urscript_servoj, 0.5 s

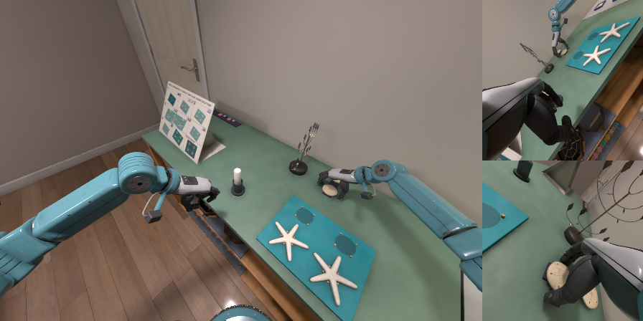R joints 39 48 -31 74 75 -55 -36, 554 -372 15, 0 0 -100, 81 59 0, 70, tips 15 5 124, 21 89 125, 4 89 125. L joints 46 44 -47 123 61 -71 0, 422 118 122, 0 0 -100, -50 86 0, 13, tips 18 -27 107, 18 -67 107, 7 -43 74. Torso joints 291. Base. Head 0 44. Camera 156 0 570, 72 0 -70, 0 -100 0
servoj([0.6825, 0.8397, -0.5420, 1.2829, 1.3151, -0.9673, -0.6284]) # right
rq_move(70) # right
set_thumb([0.015, 0.005, 0.124]) # right
set_index([0.021, 0.089, 0.125]) # right
set_middle([0.004, 0.089, 0.125]) # right
servoj([0.8029, 0.7758, -0.8240, 2.1490, 1.0575, -1.2467, 0.0044]) # left
rq_move(221) # left
set_thumb([0.018, -0.027, 0.107]) # left
set_index([0.018, -0.067, 0.107]) # left
set_middle([0.007, -0.043, 0.074]) # left
set_torso([0.291])
set_base([0.000, 0.000, 0.0000])
set_head([-0.0016, 0.7690])

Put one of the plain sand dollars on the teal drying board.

servoj([0.6840, 0.8442, -0.5402, 1.2870, 1.3167, -0.9724, -0.6259]) # right
rq_move(112) # right
set_thumb([0.015, 0.013, 0.124]) # right
set_index([0.021, 0.082, 0.125]) # right
set_middle([0.004, 0.083, 0.125]) # right
set_head([-0.0044, 0.7696])
